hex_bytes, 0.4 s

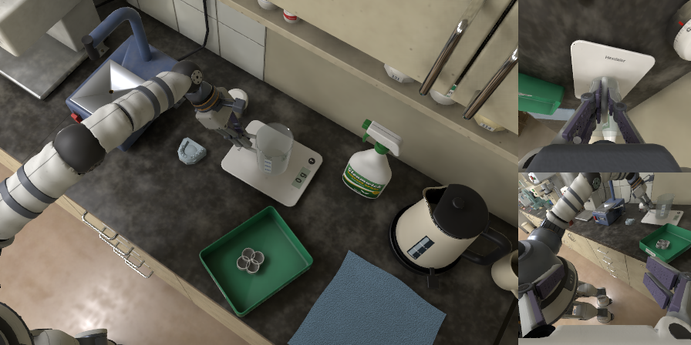R -206 823 -41, -24 50 83, 95 29 11, 120. L -18 1036 552, 50 85 -17, 32 1 95, 9. Camera 1134, 2 91 41, 100 -2 0

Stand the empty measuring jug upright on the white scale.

8008008008008008000008157FF8237E880880E977
